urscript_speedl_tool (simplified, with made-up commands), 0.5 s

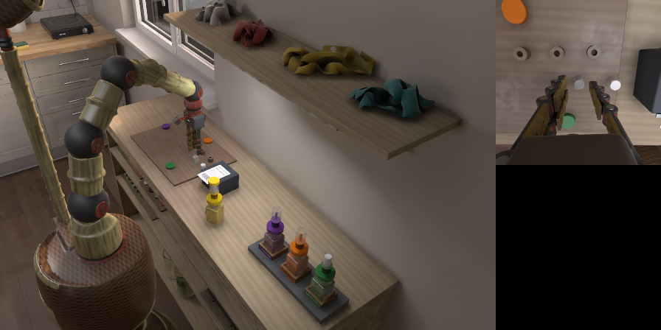R -204 1027 1487, 0 100 0, 60 0 -80, 37. Base. Camera 1112, 1 60 80, 100 -2 0

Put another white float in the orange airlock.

speedl(in_tool([0.001, 0.003, 0.006, 0.00, 0.00, 0.00]), a=5)
rq_move(183)
set_base([0.000, 0.000, 0.000])
